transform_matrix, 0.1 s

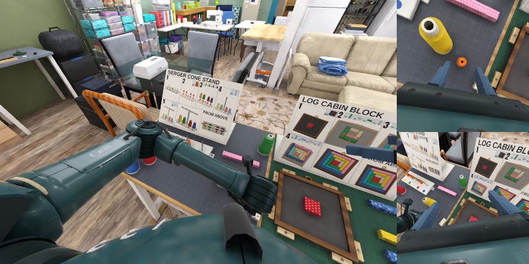R 396 -320 325, 69 32 -65, 43 -90 0, 110. L 354 -85 72, 43 -2 -90, -6 -100 -1, 54. Base. Head 12 44. Camera 110 17 569, 70 15 -70, 21 -98 0
right matrix: 0.585 0.428 0.689 0.396 0.281 -0.904 0.323 -0.320 0.761 0.004 -0.649 0.325; gripper: 0.110
left matrix: 0.899 -0.057 0.434 0.354 -0.054 -0.998 -0.020 -0.085 0.435 -0.005 -0.901 0.072; gripper: 0.054
base: 0.000 0.000 0.000
head: 0.209 0.769

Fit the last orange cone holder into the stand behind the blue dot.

right matrix: 0.585 0.428 0.689 0.396 0.281 -0.904 0.324 -0.320 0.761 0.004 -0.649 0.325
left matrix: 0.898 -0.062 0.435 0.359 -0.056 -0.998 -0.027 -0.084 0.436 0.000 -0.900 0.060
